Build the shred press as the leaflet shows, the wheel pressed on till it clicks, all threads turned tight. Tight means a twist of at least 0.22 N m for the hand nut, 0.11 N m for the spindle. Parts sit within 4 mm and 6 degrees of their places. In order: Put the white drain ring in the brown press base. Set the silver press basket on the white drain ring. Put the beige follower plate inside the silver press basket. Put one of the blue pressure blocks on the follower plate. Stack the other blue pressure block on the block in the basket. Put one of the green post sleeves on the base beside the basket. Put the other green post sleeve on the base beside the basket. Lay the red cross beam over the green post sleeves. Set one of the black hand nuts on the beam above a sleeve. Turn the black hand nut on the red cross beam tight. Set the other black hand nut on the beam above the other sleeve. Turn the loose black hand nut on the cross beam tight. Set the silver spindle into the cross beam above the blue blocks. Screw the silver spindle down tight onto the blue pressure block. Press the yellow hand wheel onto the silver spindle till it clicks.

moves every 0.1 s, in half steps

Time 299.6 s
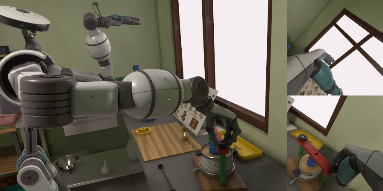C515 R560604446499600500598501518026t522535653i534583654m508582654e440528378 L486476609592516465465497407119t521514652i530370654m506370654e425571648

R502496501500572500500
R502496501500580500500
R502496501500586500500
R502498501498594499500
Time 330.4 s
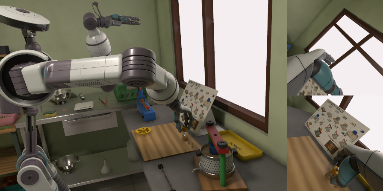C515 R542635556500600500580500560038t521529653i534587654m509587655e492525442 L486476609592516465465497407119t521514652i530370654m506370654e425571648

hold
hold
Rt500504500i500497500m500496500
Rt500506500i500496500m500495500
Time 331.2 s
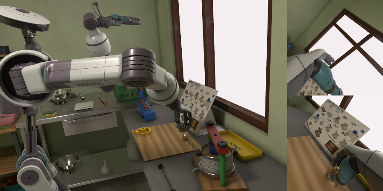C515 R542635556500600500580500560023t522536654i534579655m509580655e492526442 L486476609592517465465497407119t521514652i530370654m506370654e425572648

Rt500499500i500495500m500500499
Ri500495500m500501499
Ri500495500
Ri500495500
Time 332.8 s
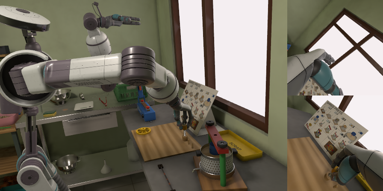C515 R542631556500600500580500560017t521538653i533572654m509580654e491524441 L487476609592517465465497407119t521514652i530370654m506370654e425571648

R499424497500498500500e492454485
R499414489497492495500t501514497i499494498m500493498e488444479
R505408474493484489500t501515496i499493498e480442466
R507408462489478483500t501517495i499492497m500491497e474446457
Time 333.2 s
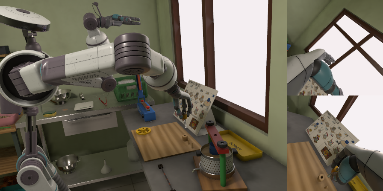C515 R543612552506600497575497566017t522538653i534572655m509580654e488513436 L486476609592516464464497407119t521514652i530370654m506370654e425572648

R507420456486476480500e472468451
R505432453482476479500e474486451
R509438450481474481500e473478455
R511440449480474485500e473468461
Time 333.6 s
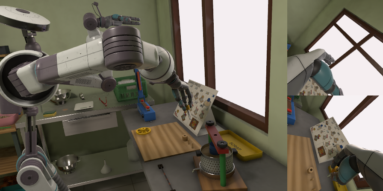C515 R545599543521597489562496578016t521539653i534571654m509580654e482508425 L486476609592516464464497407119t521514652i530370654m506370654e425572648

R511440449479474488500e474482459
R512440445479472493500e472492457
R513438437481470500500
R516436434484468505500
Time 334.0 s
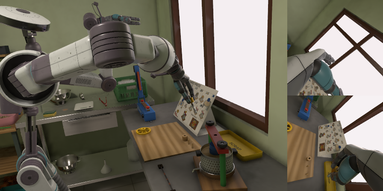C515 R548583528530593480541506591016t521539653i534571654m509580654e476504416 L486476609592516464464497407119t521514652i530370654m506370654e425572648

R519436432486468510500
R519440432485468512500
R519440432485468512500
R517446430485468512500e486492485
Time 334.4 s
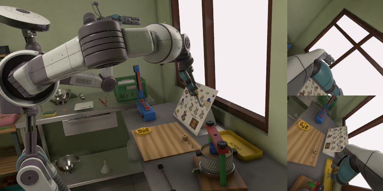C515 R552571514529593478516518597016t522539653i534571654m509580654e471503409 L486476609592517465464497407119t521514652i530370654m506370654e425572648

R519448426485468514500
R521452420487470514500
R523462419492470518500
R525476415497472520500e504508501
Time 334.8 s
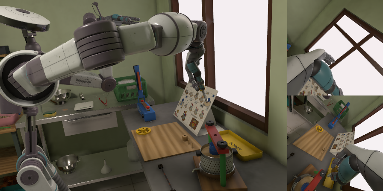C515 R556561497524595478490524596016t522539653i534571654m509580654e469503407 L486476609592516465465497407119t521514652i530370654m506370654e425572648

R525490415502474524500e505508504
R524506417506474525500e511512510
R524522422511476525500
R523538427514476522500
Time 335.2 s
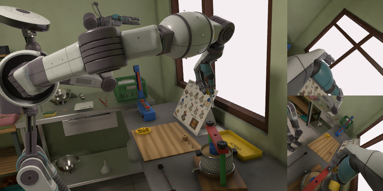C515 R560562482512598487471516594016t521539653i534571654m509580654e471506408 L486476609592517465465497407119t521514652i530370654m506370654e425571648

R520558435514478522500i498494498m499490496
R515566448513480517500
R512564466511486512500e519530519
R506552483504492506500e514518515
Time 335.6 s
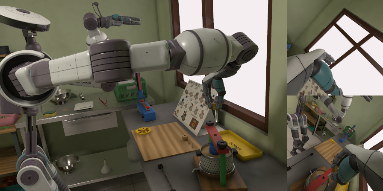C515 R563577470500600500456500590016t522539653i533571654m508580654e475515411 L487476609592517465465497407119t521514652i530370654m506370654e425571648

R502534494501496503500e508510509
R498524499
R498524499
R501518498498500499500
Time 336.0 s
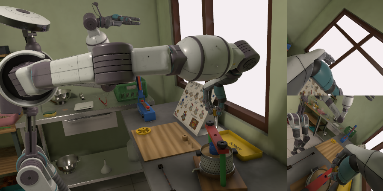C515 R563582470500600500454499589016t522539653i533571654m508580654e476517412 L486476609592516465465497407119t521514652i530370654m506370654e425572648

R501516498
R500516500
hold
hold
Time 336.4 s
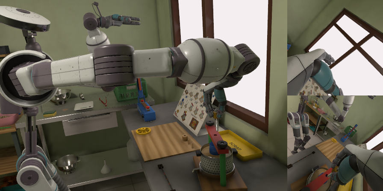C515 R563585470500600500454500589016t522539653i533571654m508580654e476518412 L486476609592517465465497407119t521514652i530370654m506370654e425571648

hold
hold
R495506503502500501500
R490512503506500502500
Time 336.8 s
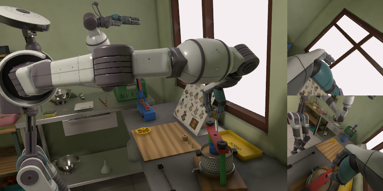C515 R562585470499600500454499589016t522539653i533571654m508580654e476518412 L486476609592517465465497407119t521514652i530370654m506370654e425571648

R491514501
R497510501
R499508502
R499508502
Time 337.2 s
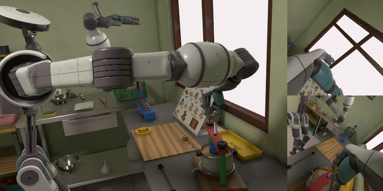C515 R561588471499600502454497589016t522539653i533571654m508580654e476520411 L486476609592517465465497407119t521514652i530370654m506370654e425571648

R500508500
R500508500
R500508500
R500508500
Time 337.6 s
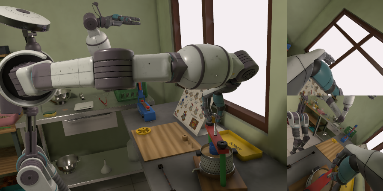C515 R561590471499600502454497589016t522539653i533571654m508580654e476520411 L486476609592517465465497407119t521514652i530370654m506370654e425572648

R500506500t500515495m500490495
R500506500
hold
hold
